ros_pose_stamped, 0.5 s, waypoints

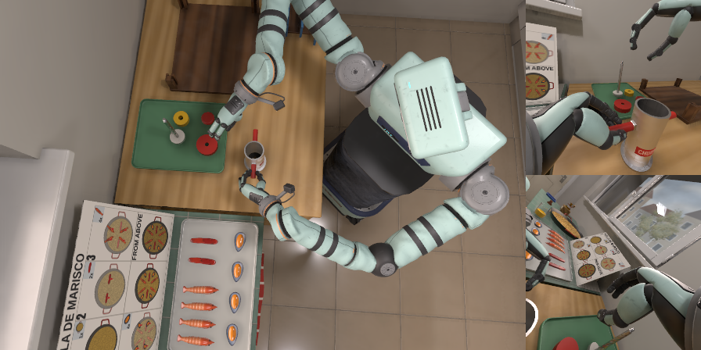R 530 -338 217, 41 -5 -91, 91 4 41, 30, tips 13 19 104, 20 62 105, 6 62 105. L 531 -221 100, -54 -57 -62, -70 71 -4, 9, tips 13 -27 104, 17 -48 105, 4 -49 105. Base. Camera 648 -43 1067, -14 -16 -98, -75 66 0
right_pose: {position: {x: 0.5304, y: -0.3382, z: 0.2170}, orientation: {x: 0.681, y: 0.702, z: 0.127, w: 0.167}}
right_gripper: {position: 0.0296}
right_thumb: {thumb_x: 0.0132, thumb_y: 0.0194, thumb_z: 0.1041}
right_index: {index_x: 0.0198, index_y: 0.0616, index_z: 0.1050}
right_middle: {middle_x: 0.0055, middle_y: 0.0616, middle_z: 0.1047}
left_pose: {position: {x: 0.5310, y: -0.2212, z: 0.1004}, orientation: {x: 0.335, y: -0.834, z: 0.182, w: 0.399}}
left_gripper: {position: 0.0088}
left_thumb: {thumb_x: 0.0130, thumb_y: -0.0270, thumb_z: 0.1037}
left_index: {index_x: 0.0172, index_y: -0.0481, index_z: 0.1048}
left_middle: {middle_x: 0.0038, middle_y: -0.0486, middle_z: 0.1052}
base: {forward: 0.0000, left: 0.0000, turn_left: 0.000}

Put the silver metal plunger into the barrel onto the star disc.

right_pose: {position: {x: 0.5889, y: -0.4373, z: 0.2248}, orientation: {x: 0.760, y: 0.622, z: 0.092, w: 0.165}}
right_gripper: {position: 0.0245}
right_thumb: {thumb_x: 0.0127, thumb_y: 0.0185, thumb_z: 0.1045}
right_index: {index_x: 0.0203, index_y: 0.0591, index_z: 0.1055}
right_middle: {middle_x: 0.0055, middle_y: 0.0601, middle_z: 0.1052}
left_pose: {position: {x: 0.5312, y: -0.2215, z: 0.1001}, orientation: {x: 0.338, y: -0.833, z: 0.180, w: 0.398}}
left_gripper: {position: 0.0000}
left_thumb: {thumb_x: 0.0134, thumb_y: -0.0362, thumb_z: 0.1007}
left_index: {index_x: 0.0169, index_y: -0.0431, index_z: 0.1029}
left_middle: {middle_x: 0.0035, middle_y: -0.0448, middle_z: 0.1031}
base: {forward: -0.0002, left: -0.0004, turn_left: 0.000}
